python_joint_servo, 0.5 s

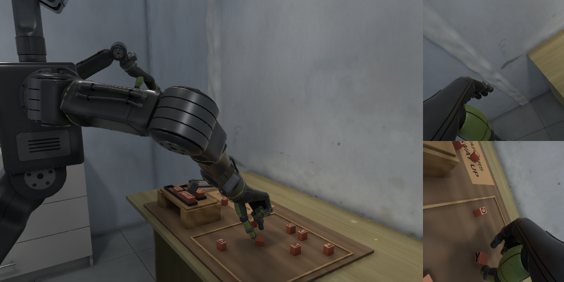R joints 85 65 -119 111 21 -40 54, 484 -314 51, 19 -29 -94, 89 45 4, 20, tips 15 22 125, 15 71 125, 6 44 74, -10 40 66, -21 39 60. L joints 84 79 -56 106 78 -86 29, 462 419 355, -1 0 -100, -100 -9 1, 96, tips 15 12 123, 21 -106 124, 4 -106 125, -13 -107 122, -28 -104 102. Torso joints 405. Base. Camera -33 -952 462, 50 84 -20, 86 -52 -1
right.servo_j([1.476, 1.140, -2.080, 1.940, 0.368, -0.691, 0.944])
right.gripper.move(0.020)
right.move_thumb(0.015, 0.022, 0.125)
right.move_index(0.015, 0.071, 0.125)
right.move_middle(0.006, 0.044, 0.074)
right.move_ring(-0.010, 0.040, 0.066)
right.move_little(-0.021, 0.039, 0.060)
left.servo_j([1.464, 1.380, -0.979, 1.846, 1.354, -1.493, 0.512])
left.gripper.move(0.096)
left.move_thumb(0.015, 0.012, 0.123)
left.move_index(0.021, -0.106, 0.124)
left.move_middle(0.004, -0.106, 0.125)
left.move_ring(-0.013, -0.107, 0.122)
left.move_little(-0.028, -0.104, 0.102)
torso.move(0.405)
base.move(0.000, 0.000, 0.000)

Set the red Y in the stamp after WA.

right.servo_j([1.331, 1.141, -2.084, 1.980, -0.170, -0.762, 0.870])
